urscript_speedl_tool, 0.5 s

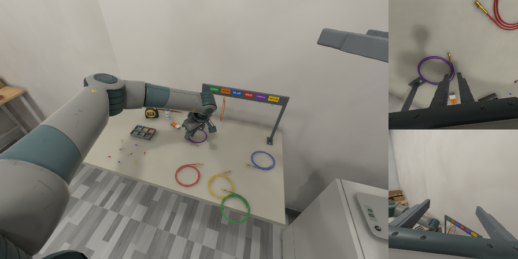R 286 99 351, -41 7 91, 91 12 41, 128. L -25 624 626, -27 93 27, -72 0 -70, 22. Camera 654, 0 68 73, 100 0 0

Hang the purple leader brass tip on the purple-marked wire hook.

speedl(in_tool([0.000, 0.000, 0.000, 0.00, 0.00, 0.00]), a=5) # right
rq_move(0) # right
speedl(in_tool([0.006, 0.000, 0.017, 0.00, 0.00, 0.00]), a=5) # left
rq_move(211) # left
